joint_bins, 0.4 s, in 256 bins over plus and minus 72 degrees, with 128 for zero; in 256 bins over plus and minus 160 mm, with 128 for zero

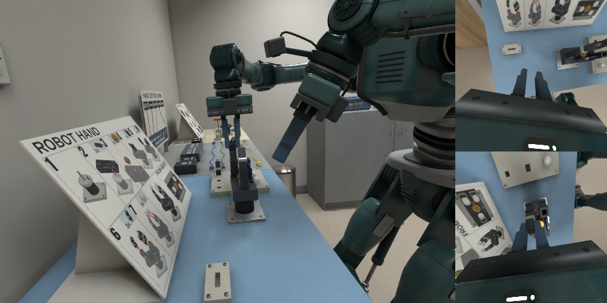R joints 87 10 -82 78 -94 97 157, 493 2 179, 0 0 -100, -100 0 0, 16. L joints 78 75 -72 132 -106 73 39, 425 247 205, 47 -17 -86, -34 -94 0, 18. Torso joints 388. Base. Camera 520 631 301, -2 -97 -22, -100 4 -8

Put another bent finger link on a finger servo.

128 128 128 128 128 128 128 0 128 128 128 128 128 128 128 42 128 128 128 128
